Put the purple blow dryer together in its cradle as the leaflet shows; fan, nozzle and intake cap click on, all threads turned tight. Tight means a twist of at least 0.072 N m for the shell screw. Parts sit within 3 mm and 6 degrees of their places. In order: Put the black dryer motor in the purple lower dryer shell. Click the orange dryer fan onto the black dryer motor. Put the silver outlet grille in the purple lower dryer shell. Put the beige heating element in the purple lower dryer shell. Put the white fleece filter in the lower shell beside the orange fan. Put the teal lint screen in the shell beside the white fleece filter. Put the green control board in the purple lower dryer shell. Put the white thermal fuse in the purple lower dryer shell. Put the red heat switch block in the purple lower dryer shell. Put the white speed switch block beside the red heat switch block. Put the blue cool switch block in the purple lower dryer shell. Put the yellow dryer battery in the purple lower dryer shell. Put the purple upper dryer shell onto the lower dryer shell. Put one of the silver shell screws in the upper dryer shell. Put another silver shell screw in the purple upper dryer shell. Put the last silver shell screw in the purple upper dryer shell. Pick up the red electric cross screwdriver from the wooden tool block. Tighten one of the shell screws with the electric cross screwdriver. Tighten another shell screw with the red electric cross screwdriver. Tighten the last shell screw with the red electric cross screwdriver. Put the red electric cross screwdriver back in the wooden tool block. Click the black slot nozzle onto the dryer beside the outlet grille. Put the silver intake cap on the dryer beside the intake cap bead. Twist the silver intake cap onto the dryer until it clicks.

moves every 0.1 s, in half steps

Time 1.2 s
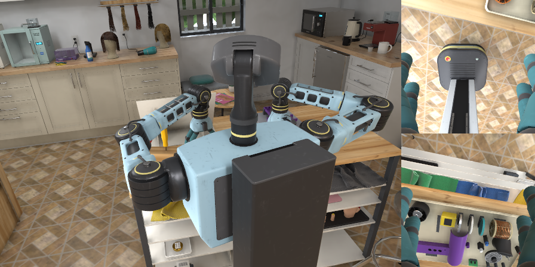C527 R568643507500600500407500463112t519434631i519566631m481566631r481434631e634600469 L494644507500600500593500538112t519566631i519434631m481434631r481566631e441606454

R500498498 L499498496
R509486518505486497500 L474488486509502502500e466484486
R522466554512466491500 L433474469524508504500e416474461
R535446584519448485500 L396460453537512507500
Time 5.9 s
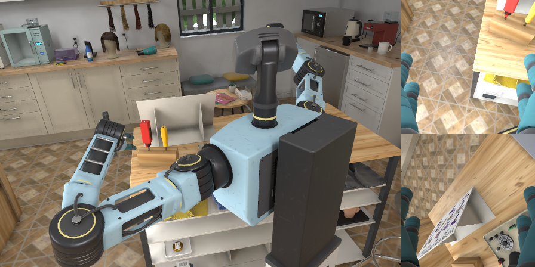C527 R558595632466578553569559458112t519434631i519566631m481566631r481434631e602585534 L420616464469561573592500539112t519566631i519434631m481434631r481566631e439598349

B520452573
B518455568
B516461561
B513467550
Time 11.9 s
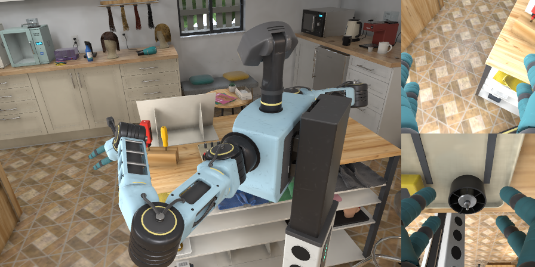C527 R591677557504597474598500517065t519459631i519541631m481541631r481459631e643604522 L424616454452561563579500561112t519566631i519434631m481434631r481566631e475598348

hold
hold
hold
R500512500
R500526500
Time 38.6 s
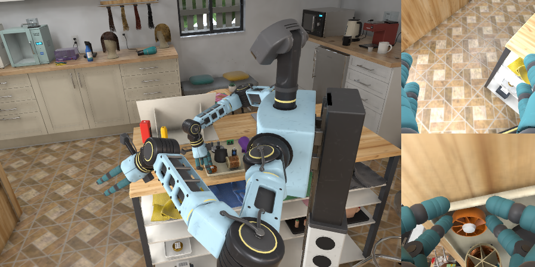C527 R496691537525597498508500600030t519477609i519523609m481527633r481475632e547617574 L439616424437561549561500579112t519566631i519434631m481434631r481566631e516597335

R502496501
R502488501
R502476501
R502464501
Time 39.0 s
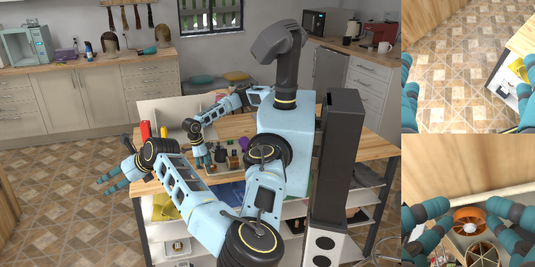C527 R496689537525597498508500600030t519477609i519523609m481528633r481476632e547617574 L439616424437561549561500579112t519566631i519434631m481434631r481566631e516597335

R503456499
R503452499
R503464499
hold
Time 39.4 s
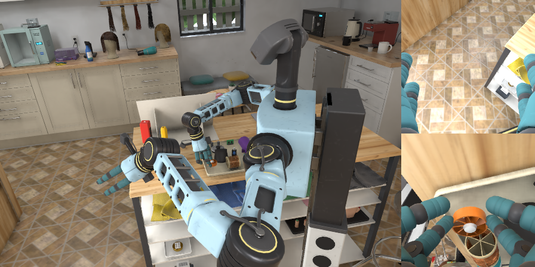C527 R496682537524597498508500600030t519477609i519523609m481528633r481476632e548614575 L439616424437561549561500579112t519566631i519434631m481434631r481566631e516597335

R502492501
hold
hold
R547472503
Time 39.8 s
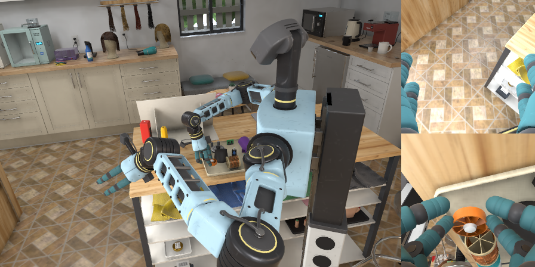C527 R496682537525597498508500600030t519477609i519523609m481528633r481476632e548614575 L439616424437561549561500579112t519566631i519434631m481434631r481566631e516597335

R592444508
R629424514
R642418523504504501500
R637426549516516499500
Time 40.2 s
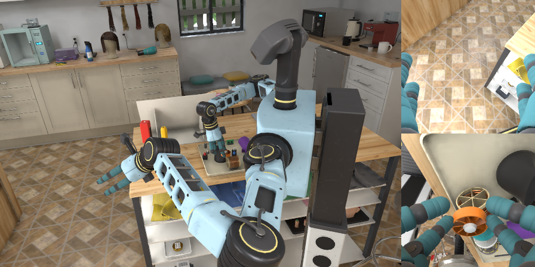C527 R515670540523597499509499600030t519477609i519523609m481528633r481476632e564609580 L439616424437561549561500579112t519566631i519434631m481434631r481566631e516597335

R623438576528528498500
R605454605540542499500
R591464624550550498500
R582470635554556499500
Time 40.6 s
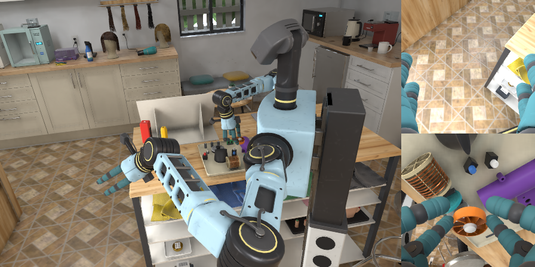C527 R531663557524596514531479593030t519477609i519523609m481528633r481476632e585603581 L439616424437561549561500579112t519566631i519434631m481434631r481566631e516597335

R579472638557556498500
R578472640559556499500
R577474638559556499500
R576474640560558501500e558488479
